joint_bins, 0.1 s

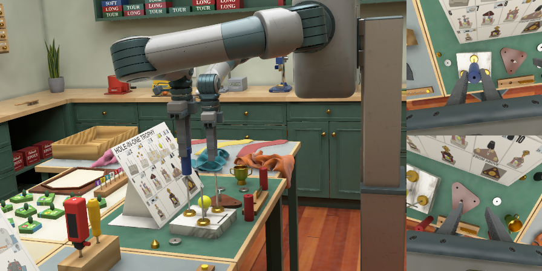R joints 78 33 -107 120 -111 76 -99, 463 -119 168, 0 0 -100, 18 -98 0, 56. L joints 84 34 -101 124 78 -81 92, 469 120 246, 0 0 -100, 1 -100 0, 31. Torso joints 875. Base. Camera -126 1547 642, 34 -91 -22, -94 -34 -6

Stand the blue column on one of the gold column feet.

128 128 128 128 128 128 128 112 127 128 128 128 127 128 128 42 128 128 128 128
